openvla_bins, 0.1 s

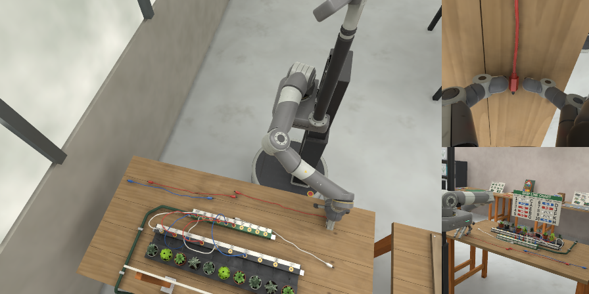R 568 370 1506, 9 50 86, 25 -85 46, 20, tips 0 -23 158, 30 125 157, 0 21 160, -30 124 157. Base. Camera 1547, -9 -50 -86

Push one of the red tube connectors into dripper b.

128 129 129 128 128 128 34 128 128 128 128 128 128 128 128 128 128 128 128 128 128 128
